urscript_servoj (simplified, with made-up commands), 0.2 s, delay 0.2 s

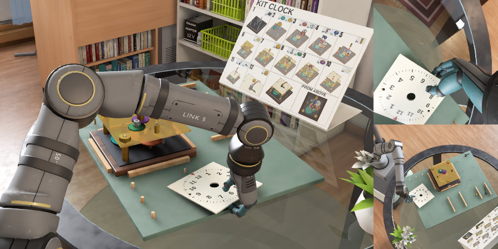R joints -24 47 -69 94 54 76 63, 492 -132 39, 34 62 -70, -33 -62 -71, 25, tips 13 22 105, 21 64 107, 6 56 105. Torso joints 228. Base. Camera -245 -419 649, 77 41 -49, 49 -87 3
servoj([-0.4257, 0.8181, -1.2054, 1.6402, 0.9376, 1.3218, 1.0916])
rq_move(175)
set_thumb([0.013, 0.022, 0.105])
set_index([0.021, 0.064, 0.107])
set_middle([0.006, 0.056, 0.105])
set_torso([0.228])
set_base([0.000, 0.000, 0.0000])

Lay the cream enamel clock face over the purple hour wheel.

servoj([-0.4297, 0.8120, -1.1972, 1.6412, 0.9470, 1.3286, 1.0927])
rq_move(221)
set_index([0.017, 0.038, 0.098])
set_middle([0.005, 0.056, 0.104])
set_base([0.000, 0.000, 0.0003])
